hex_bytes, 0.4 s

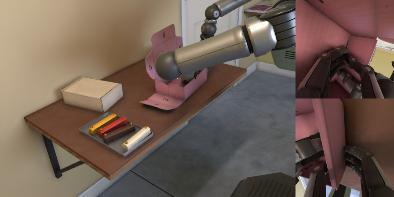R 216 672 1399, -22 95 -21, 54 30 79, 5, tips 0 -17 144, 23 5 145, 0 5 145, -23 5 144. L 160 671 1399, 19 62 76, 14 -78 61, 0, tips 0 8 145, 23 0 145, 0 -5 147, -23 -4 146. Base. Camera 695, -4 49 87, 100 8 0

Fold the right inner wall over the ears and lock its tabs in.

81577E6DC89B7AF81EF2880075984780086181F80085582080085981980E7C480C800800800FF2800800800800800800800800800800800800800800800
